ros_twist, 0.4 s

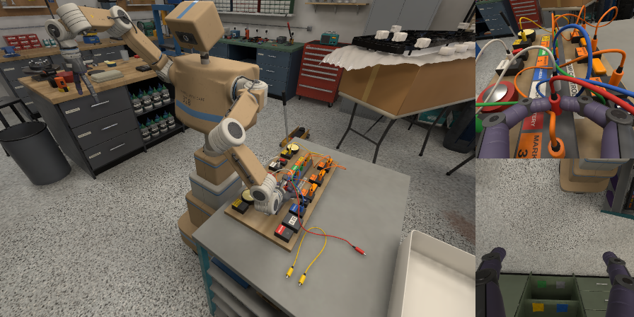R 429 -291 1224, 2 0 -100, 0 100 0, 126, tips 0 -74 146, 0 74 147. L 86 502 898, -90 -7 -42, -4 100 -7, 7, tips 0 13 130, 0 -11 130. Base. Camera 744 729 1551, -64 -48 -60, -60 80 0

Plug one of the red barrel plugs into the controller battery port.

right_twist: {linear: {x: 0.000, y: 0.003, z: 0.000}, angular: {x: 0.00, y: 0.00, z: 0.00}}
right_gripper: {position: 0.126}
right_thumb: {thumb_x: 0.000, thumb_y: 0.000, thumb_z: 0.000}
right_index: {index_x: 0.000, index_y: 0.000, index_z: 0.000}
left_twist: {linear: {x: 0.001, y: 0.003, z: 0.004}, angular: {x: 0.00, y: 0.00, z: 0.00}}
left_gripper: {position: 0.000}
left_thumb: {thumb_x: 0.000, thumb_y: -0.003, thumb_z: -0.003}
left_index: {index_x: 0.000, index_y: 0.004, index_z: -0.004}
cmd_vel: {linear: {x: 0.000, y: 0.000}, angular: {z: 0.000}}
